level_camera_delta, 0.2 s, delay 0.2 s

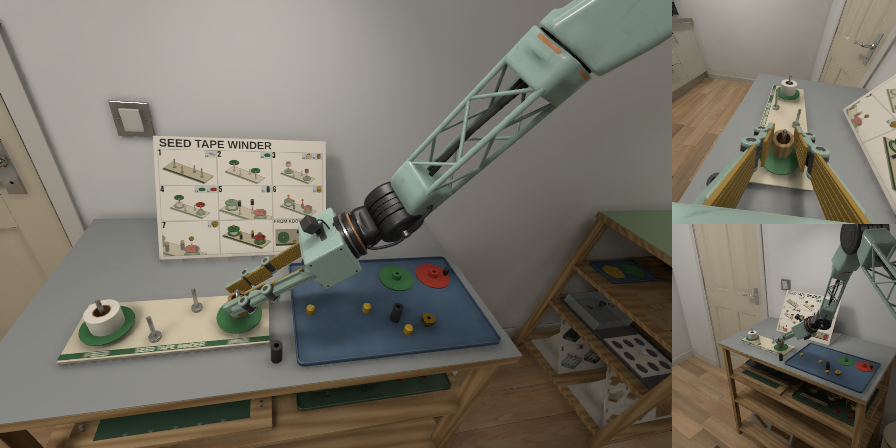R -139 481 431, -81 56 -16, -19 0 98, 38. Base. Camera 560, 6 56 83, 99 -10 0

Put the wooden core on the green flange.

R500509500500500500488 B500500500
